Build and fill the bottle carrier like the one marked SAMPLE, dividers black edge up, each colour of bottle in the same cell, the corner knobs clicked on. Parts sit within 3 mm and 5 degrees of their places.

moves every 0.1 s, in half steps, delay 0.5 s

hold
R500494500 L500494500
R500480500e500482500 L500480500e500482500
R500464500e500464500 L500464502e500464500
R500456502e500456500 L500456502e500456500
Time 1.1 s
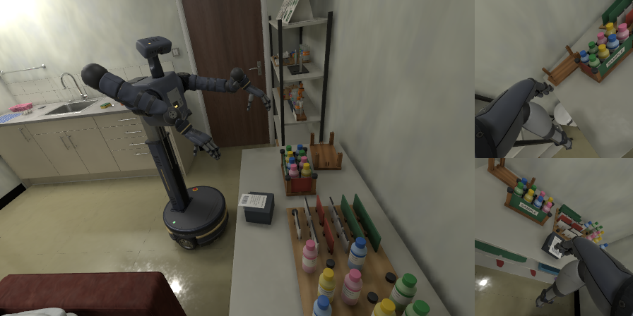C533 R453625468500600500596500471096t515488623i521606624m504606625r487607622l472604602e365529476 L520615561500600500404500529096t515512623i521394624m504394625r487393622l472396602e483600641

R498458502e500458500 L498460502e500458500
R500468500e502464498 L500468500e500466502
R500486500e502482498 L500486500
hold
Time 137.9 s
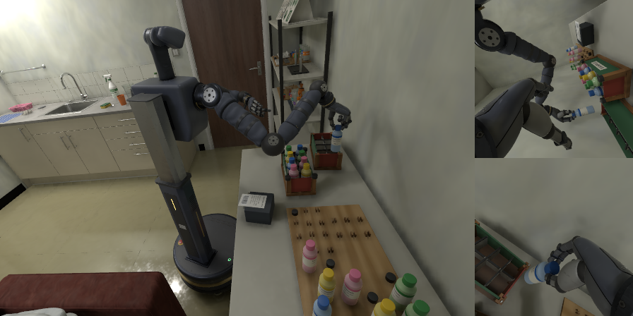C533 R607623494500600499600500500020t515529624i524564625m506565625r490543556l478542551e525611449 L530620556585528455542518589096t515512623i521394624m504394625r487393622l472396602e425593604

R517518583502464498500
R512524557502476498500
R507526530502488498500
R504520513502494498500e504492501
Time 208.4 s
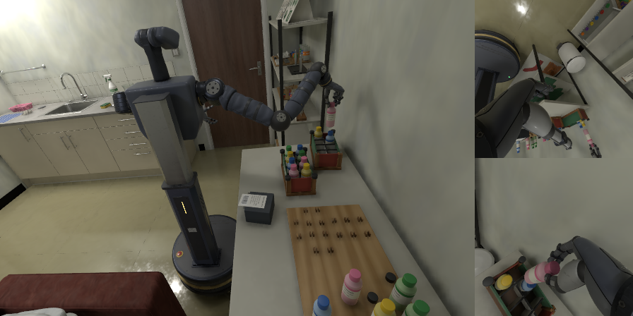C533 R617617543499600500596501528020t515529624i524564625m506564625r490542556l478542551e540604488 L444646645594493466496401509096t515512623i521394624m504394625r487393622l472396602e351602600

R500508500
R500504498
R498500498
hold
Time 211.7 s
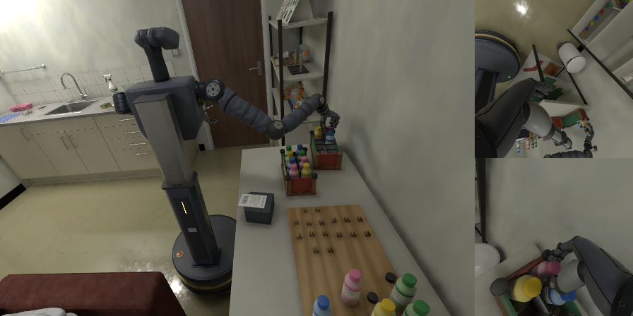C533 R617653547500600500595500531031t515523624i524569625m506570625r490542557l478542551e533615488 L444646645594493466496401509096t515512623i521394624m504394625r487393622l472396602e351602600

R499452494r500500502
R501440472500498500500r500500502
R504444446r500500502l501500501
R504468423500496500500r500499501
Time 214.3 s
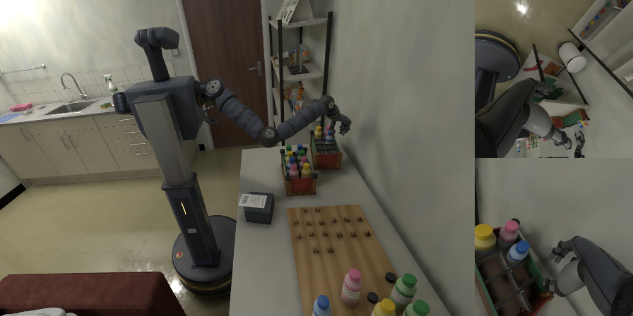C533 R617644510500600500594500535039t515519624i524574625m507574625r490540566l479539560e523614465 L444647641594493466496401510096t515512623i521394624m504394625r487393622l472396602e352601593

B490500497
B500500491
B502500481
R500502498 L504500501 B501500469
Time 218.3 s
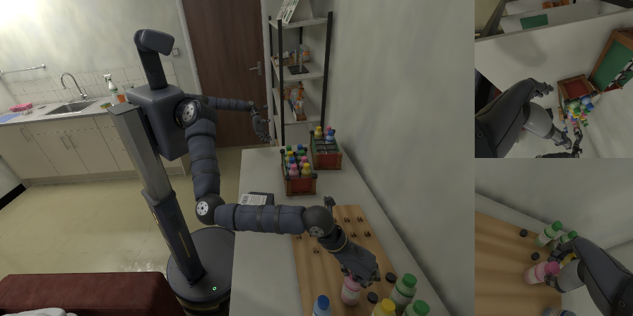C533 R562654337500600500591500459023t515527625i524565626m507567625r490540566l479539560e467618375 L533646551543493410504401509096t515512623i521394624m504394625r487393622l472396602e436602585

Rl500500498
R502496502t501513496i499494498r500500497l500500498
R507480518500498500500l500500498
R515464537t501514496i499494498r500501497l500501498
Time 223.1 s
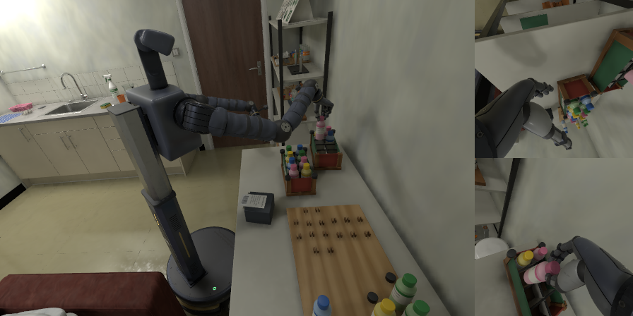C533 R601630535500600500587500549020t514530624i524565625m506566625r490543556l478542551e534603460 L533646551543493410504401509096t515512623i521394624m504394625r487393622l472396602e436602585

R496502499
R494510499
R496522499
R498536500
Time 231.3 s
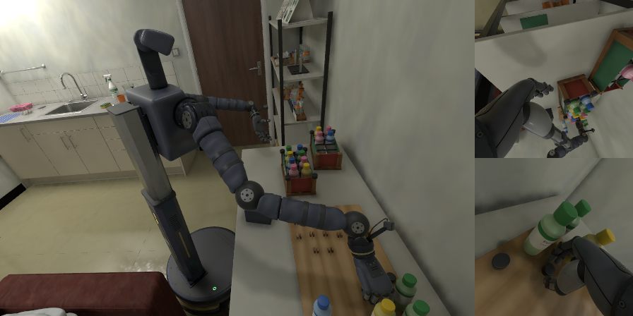C533 R579681335500600500523500403032t515523624i524570625m506570625r490541566l479539559e498619387 L533646551543493410504401509096t515512623i521394624m504394625r487393622l472396602e436601585

Rt500501500i500501500m499500500
Rt500506498i499499499m500498499r500500499l500500499
Rt501512497i499496499m500496498r500500497l500500497
Ri499494499m500495498
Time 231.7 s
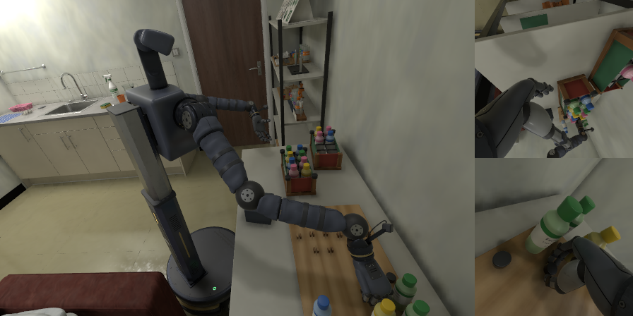C533 R579682335500600500523500403023t515527624i524566625m506566625r490541566l479539559e498619388 L533646551543493410504401509096t515512623i521394624m504394625r487393622l472396602e436601585

Rt500508498i500495499m500496498r500500497
Rm500495498r500500497l501501498
Rl501501498
Rr500500497l501501498
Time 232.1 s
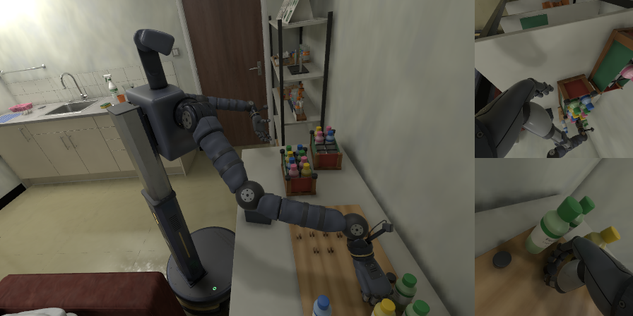C533 R579682335500600500523500403022t515528624i524565625m506565625r490541566l479539559e498619388 L533646551543493410504401509096t515512623i521394624m504394625r487393622l472396602e436601585

Rr500500497l500500498
hold
R500500500i499496499r500501497l500500498
hold
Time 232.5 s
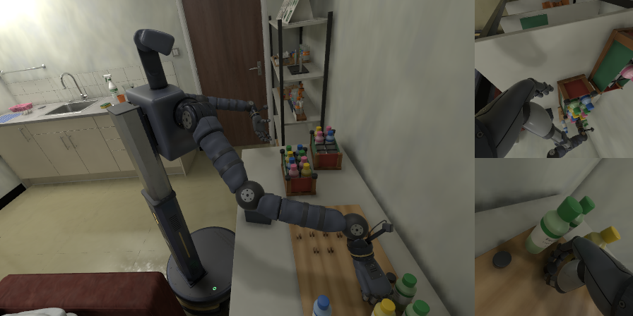C533 R579682335500600500523500403020t515529624i524565625m506564625r490541562l479540556e498619388 L533646551543493410504401509096t515512623i521394624m504394625r487393622l472396602e436601585

hold
R500472500t501509498r500501498l500501499
R500440500
R500414502
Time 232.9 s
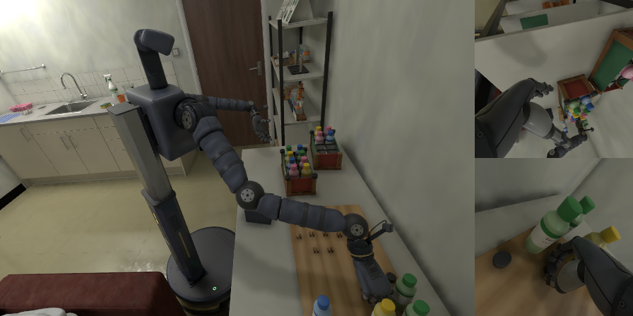C533 R579682335500600500523500403020t515529624i524564625m507564625r490540559l479540553e498619388 L533646551543493410504401509096t515512623i521394624m504394625r487393622l472396602e436601585

R498404512500496500500
R501412539500486500500
R504432568502478500500t501511497i499495498r499501500
R506460589502470500500t501512496i499494498m499494498e473510493
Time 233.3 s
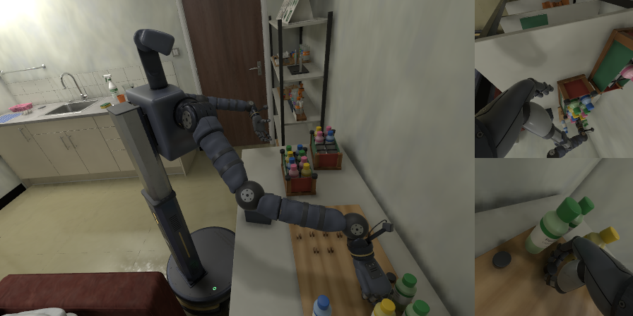C533 R579678335500600500523500403020t515529624i524564625m507564625r490542557l478541552e496618386 L533646551543493410504401509096t515512623i521394624m504394625r487393622l472396602e436601585

R506482601500466502500t501513496e472514497
R505494607500464502500e477516502
R505496607502464500500t501512497m500494498l500500499e481516505
R507496607502462500500e487512506
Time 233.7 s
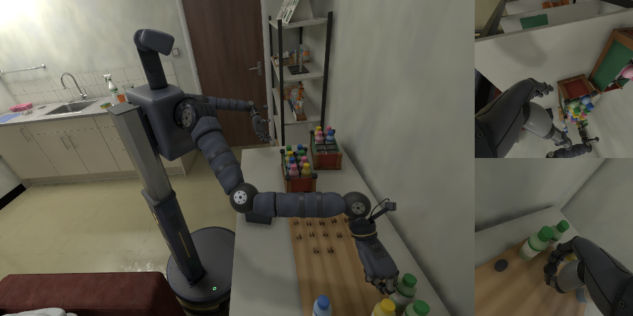C533 R579659341501600500530500405020t515529624i524564625m507564625r490542556l478541551e491617382 L533646551543493410504401509096t515512623i521394624m504394625r487393622l472396602e436601585

R507498607502462500500e493508505
R507496607502464500500
R505494607502464500500
R507494607502464500500
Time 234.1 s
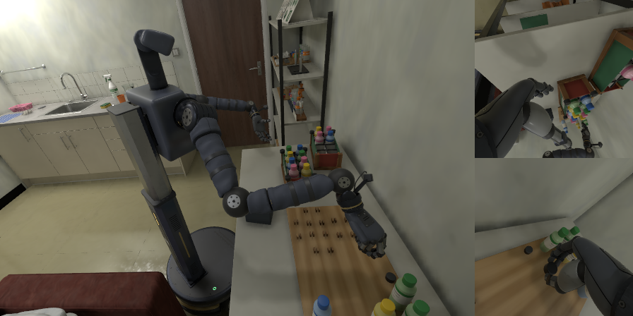C533 R580655360500600499550499414020t515529624i524564625m506564625r490543556l478542551e487620382 L533646551543493410504401509096t515512623i521394624m504394625r487393622l472396602e436602585

R507494607500464500500
R505494607500464500500e520494504
R505494605502464500500e524492504
R505494605502464500500e529492507
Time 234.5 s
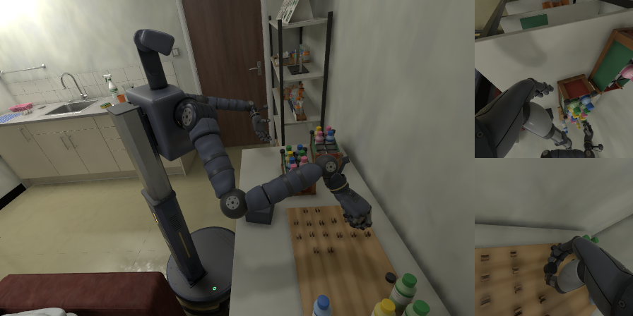C533 R581654383500600500572500431020t515529624i524564625m506564625r490543556l478542551e485622383 L533646551543493410504401509096t515512623i521394624m504394625r487393622l472396602e436601585

R507494605502464500500
R507494605502464500500
R507494605500464500500
R505494607500462498500
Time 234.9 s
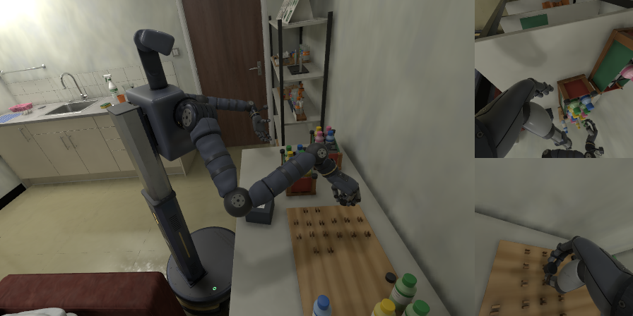C533 R582652410500600499590500456020t515529624i524564625m506564625r490543556l478542551e490621385 L533646551543493410504401509096t515512623i521394624m504394625r487393622l472396602e436601585

R505492607502462498500
R505492605502464500500
R507492605502464500500
R507494605502464500500
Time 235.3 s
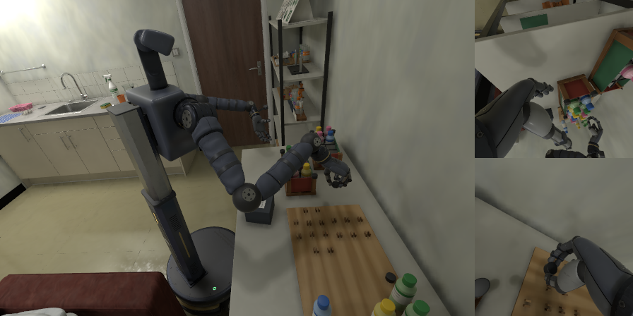C533 R583651433499600500598500482020t515529624i524564625m506564625r490543556l478542551e499619388 L533646551543493410504401509096t515512623i521394624m504394625r487393622l472396602e436602585

R507496607502464500500
R505500607502464500500
R505502607500464498500
R505510605500464498500
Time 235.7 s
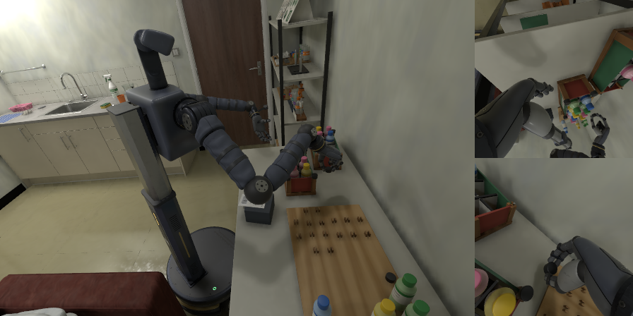C533 R584650453500600499600500507020t515529624i524564625m506564625r490543556l478542551e506619393 L533646551543493410504401509096t515512623i521394624m504394625r487393622l472396602e436602585

R506518599502466500500
R505528574502476500500
R502534545502486500500
R500524520502492500500
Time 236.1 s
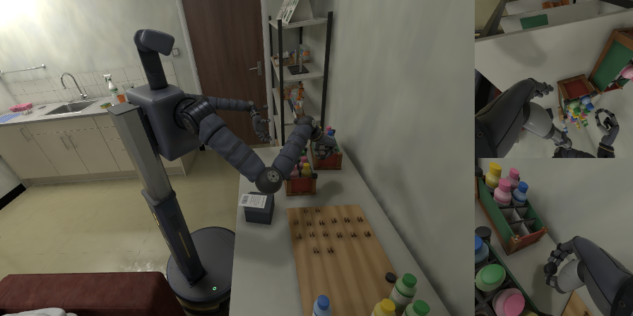C533 R585649477499600500594501534020t515529624i524564625m506564625r490543556l478542551e515620406 L533646551543493410504401509096t515512623i521394624m504394625r487393622l472396602e436602585

hold
R498500500500500498500
Rt500512497i499493498
hold
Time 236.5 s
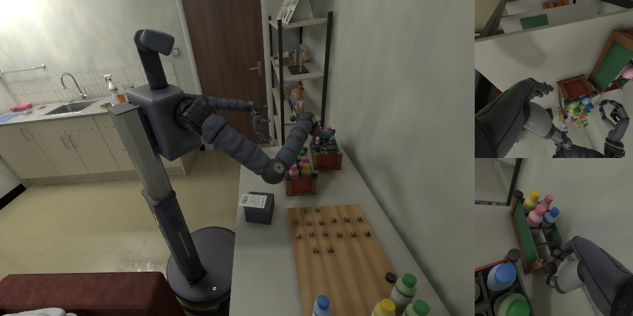C533 R587653497500600499583501556020t515529624i524564625m506564625r490543556l478542551e521622420 L533646551543493410504401509096t515512623i521394624m504394625r487393622l472396602e436602585

hold
R502502500
R504504501
R502508500
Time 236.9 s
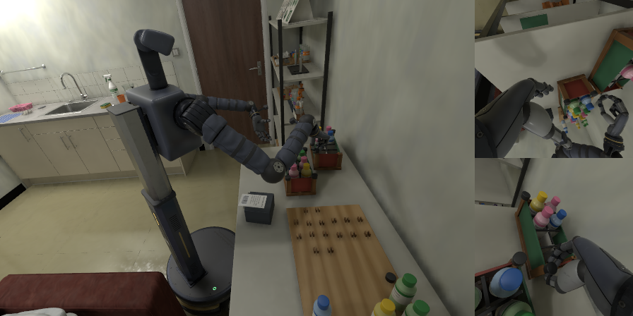C533 R586656500500600500581500559020t515529624i524564625m506564625r490543556l478542551e520624422 L533646551543493410504401509096t515512623i521394624m504394625r487393622l472396602e436602585

R500512500
R500514500
R500512498
hold
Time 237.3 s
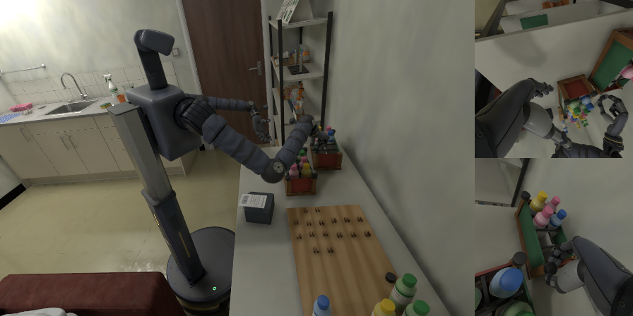C533 R587657500500600500581500559020t515529624i524564625m506564625r490543556l478542551e520624423 L533646551543493410504401509096t515512623i521394624m504394625r487393622l472396602e436602585

hold
Rt500510498i499495499m500496499
Rt500503500i500498500m500499500
Rt500499500i500501500m500501500
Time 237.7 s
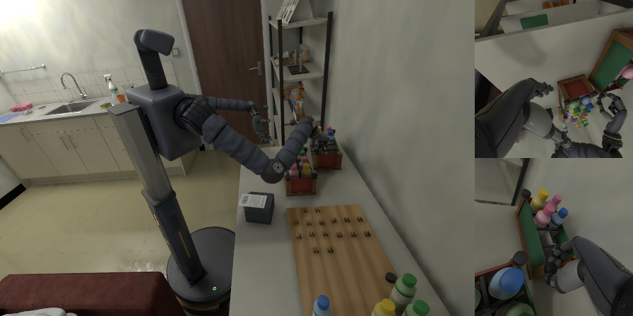C533 R587659500500600500581500559020t515529624i524564625m506564625r490543556l478542551e520624423 L533646551543493410504401509096t515512623i521394624m504394625r487393622l472396602e436602585

Rt500498500i500502500m500502500
R500502500t500497500i500503500m500503500
Rt500497500i500503500m500503500
hold
Rt500498500i500502500m500503500r500498503l501499503
Ri500502500r501497504l500499503
Rr500499505l501498506
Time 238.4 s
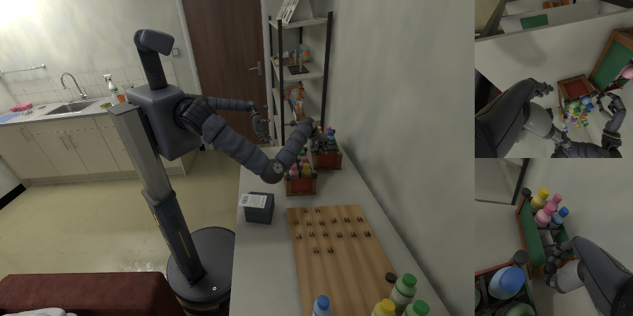C533 R587659500500600500581500559024t515527624i524566625m506565625r490543556l478542551e520624423 L533646551543493410504401509096t515512623i521394624m504394625r487393622l472396602e436602585

R500498500m500501500r500500503l500499503
R500490500r500500502
R498482500r500500502l501499503
R498476500r500500502
